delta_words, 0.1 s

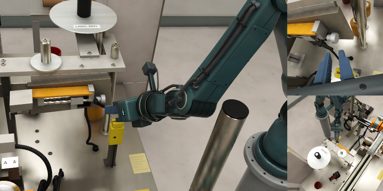R 13 607 646, -58 63 52, 76 20 62, 15. Camera 829, 9 65 76, 99 -14 0

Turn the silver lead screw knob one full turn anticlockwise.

R right 5 up 6 away 9 tipnear 15 cw 4 tipleft 2 open 14
